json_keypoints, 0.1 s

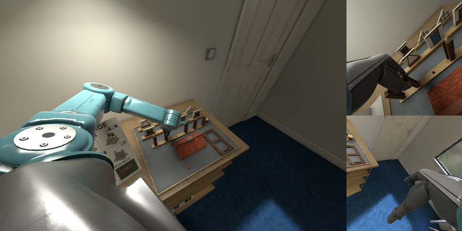R 429 -200 308, 0 0 -100, 100 0 0, 96, tips 15 -12 123, 21 106 124, 4 106 125. L 408 395 89, 0 0 -100, -33 -94 0, 4, tips 15 -32 124, 16 -59 125, 7 -44 73. Base. Head 43 41. Camera 108 57 617, 55 51 -66, 68 -73 0
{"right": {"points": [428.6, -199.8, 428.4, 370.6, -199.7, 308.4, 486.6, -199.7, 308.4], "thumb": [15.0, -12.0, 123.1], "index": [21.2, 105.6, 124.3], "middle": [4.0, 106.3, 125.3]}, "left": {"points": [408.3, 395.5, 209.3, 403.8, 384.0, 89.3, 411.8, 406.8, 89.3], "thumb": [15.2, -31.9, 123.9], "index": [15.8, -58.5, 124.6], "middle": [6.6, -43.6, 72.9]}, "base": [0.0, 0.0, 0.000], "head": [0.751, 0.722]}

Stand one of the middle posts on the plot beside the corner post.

{"left": {"points": [408.3, 395.5, 216.3, 404.5, 385.9, 96.3, 411.1, 404.8, 96.3], "thumb": [17.0, -43.3, 120.2], "index": [17.6, -48.6, 121.7], "middle": [6.6, -43.6, 69.9]}, "head": [0.749, 0.722]}
